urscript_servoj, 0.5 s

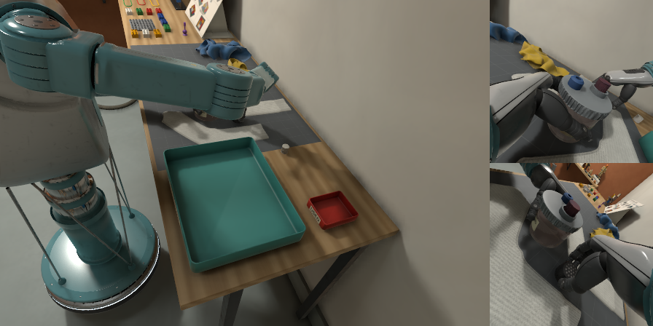R joints 85 31 -99 66 119 -47 -58, 567 -131 35, 0 0 -100, 21 98 0, 34, tips 15 22 124, 22 70 125, 4 71 125. L joints 11 7 -38 102 -18 -31 103, 496 -40 43, 39 -84 -37, -91 -42 0, 86, tips 16 6 125, 22 -94 125, 5 -96 125. Torso joints 301. Base. Camera 50 -762 600, 49 52 -70, 80 -59 11
servoj([1.4900, 0.5427, -1.7287, 1.1606, 2.0797, -0.8261, -1.0199]) # right
rq_move(165) # right
set_thumb([0.015, 0.022, 0.124]) # right
set_index([0.022, 0.070, 0.125]) # right
set_middle([0.004, 0.071, 0.125]) # right
servoj([0.1860, 0.1242, -0.6701, 1.7854, -0.3225, -0.5373, 1.8039]) # left
rq_move(27) # left
set_thumb([0.016, 0.006, 0.125]) # left
set_index([0.022, -0.094, 0.125]) # left
set_middle([0.005, -0.096, 0.125]) # left
set_torso([0.301])
set_base([0.000, 0.000, 0.0000])

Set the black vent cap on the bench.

servoj([1.4748, 0.5475, -1.7402, 1.1729, 2.0536, -0.7741, -0.9653]) # right
rq_move(204) # right
set_thumb([0.017, 0.041, 0.120]) # right
set_index([0.021, 0.059, 0.122]) # right
set_middle([0.004, 0.066, 0.124]) # right
servoj([0.1838, 0.1212, -0.6687, 1.7814, -0.3300, -0.5306, 1.8038]) # left
rq_move(67) # left
set_thumb([0.014, -0.028, 0.127]) # left
set_index([0.020, -0.067, 0.124]) # left
set_middle([0.005, -0.080, 0.124]) # left
set_base([0.000, 0.000, -0.0003])
